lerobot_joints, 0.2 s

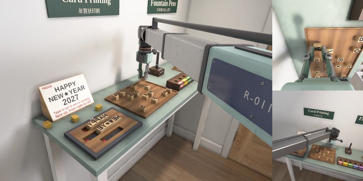R joints 85 87 227 227 0 -87 47, 133 -909 61, 0 0 -100, -74 67 0, 23. Torso joints 665. Base. Camera 294 6 434, -12 -89 -44, -99 11 5
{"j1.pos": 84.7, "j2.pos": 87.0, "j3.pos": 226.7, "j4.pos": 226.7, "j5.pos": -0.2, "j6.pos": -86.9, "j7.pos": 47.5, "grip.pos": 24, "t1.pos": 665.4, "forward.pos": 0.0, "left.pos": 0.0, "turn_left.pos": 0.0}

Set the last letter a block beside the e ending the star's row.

{"j1.pos": 82.5, "j2.pos": 87.5, "j3.pos": 201.2, "j4.pos": 201.2, "j5.pos": -0.1, "j6.pos": -87.4, "j7.pos": 50.2, "grip.pos": 0, "t1.pos": 665.4, "forward.pos": 0.1, "left.pos": -0.1, "turn_left.pos": 0.0}
